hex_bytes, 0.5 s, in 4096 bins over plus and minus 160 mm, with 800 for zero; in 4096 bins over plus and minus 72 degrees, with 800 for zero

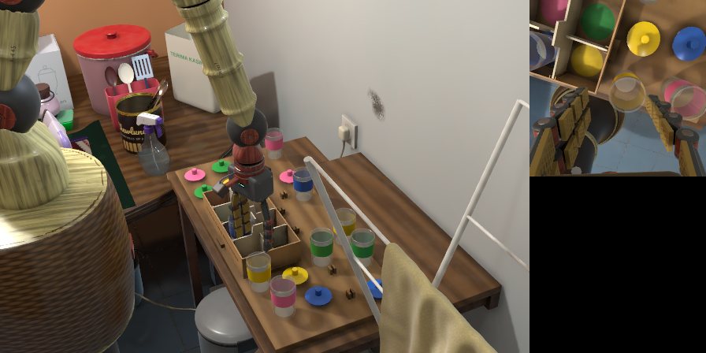R -70 918 1136, 0 100 1, 69 1 -72, 69. Base. Camera 1085, -3 56 83, 100 5 0

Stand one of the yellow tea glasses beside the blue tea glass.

7C087F8667FF8017F17AB800800800
